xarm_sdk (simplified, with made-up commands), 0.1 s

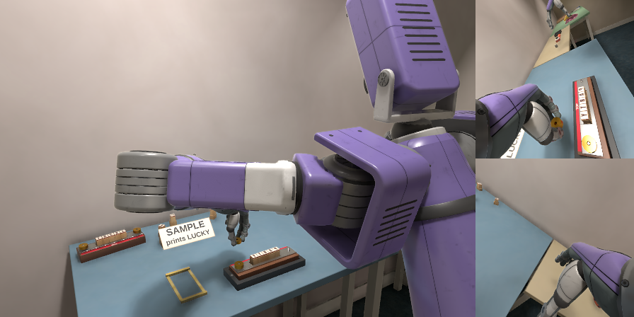R 450 -351 184, 0 0 -100, 100 0 0, 96, tips 15 -12 123, 21 106 124, 4 106 125, -13 107 122. L 454 179 92, 0 1 -100, -48 88 1, 17, tips 15 -30 124, 24 -61 125, 6 -63 125, -10 -43 56. Base. Camera -280 579 561, 84 -47 -27, -49 -87 -1
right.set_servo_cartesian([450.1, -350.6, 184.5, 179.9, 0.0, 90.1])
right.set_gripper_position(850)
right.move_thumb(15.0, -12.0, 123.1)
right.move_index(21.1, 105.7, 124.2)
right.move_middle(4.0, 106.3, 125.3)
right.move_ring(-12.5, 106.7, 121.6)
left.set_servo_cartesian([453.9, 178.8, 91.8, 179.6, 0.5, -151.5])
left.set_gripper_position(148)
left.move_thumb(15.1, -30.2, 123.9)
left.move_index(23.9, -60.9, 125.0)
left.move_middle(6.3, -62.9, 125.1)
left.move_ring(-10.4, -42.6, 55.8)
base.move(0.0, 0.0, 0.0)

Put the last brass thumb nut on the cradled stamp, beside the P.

right.set_servo_cartesian([450.3, -350.6, 184.5, 180.0, 0.0, 90.0])
left.set_servo_cartesian([444.5, 160.3, 91.8, 179.7, -0.2, -138.5])
left.set_gripper_position(20)
left.move_thumb(17.0, -49.4, 117.5)
left.move_index(22.7, -52.2, 122.0)
left.move_middle(5.9, -53.0, 121.1)
left.move_ring(-10.6, -41.9, 56.6)
